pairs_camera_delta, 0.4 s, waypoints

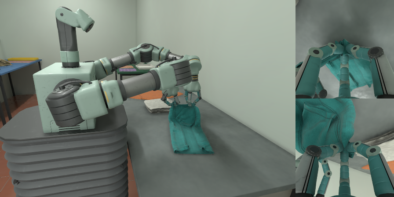R 155 34 1031, 29 76 59, -49 -40 77, 3, tips 0 -11 143, 9 5 143, -8 4 143. L 256 36 1034, 5 93 37, 100 -5 0, 4, tips 0 11 144, 8 -5 142, -8 -5 143. Base. Camera 473, 2 -95 -32

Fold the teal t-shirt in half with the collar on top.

R: position x=+1 y=-2 z=-40 rotation rx=-0.6 ry=-0.1 rz=+0.3 grip=+9 thumb thumb_x=+0 thumb_y=+17 thumb_z=-10 index index_x=-24 index_y=-13 index_z=-18 middle middle_x=+23 middle_y=-13 middle_z=-18 | L: position x=+1 y=-1 z=-42 rotation rx=+1.6 ry=-0.4 rz=+1.5 grip=+6 thumb thumb_x=+0 thumb_y=-19 thumb_z=-11 index index_x=-21 index_y=+13 index_z=-17 middle middle_x=+22 middle_y=+13 middle_z=-16 | base forward=+0 left=+0 turn_left=+0.0
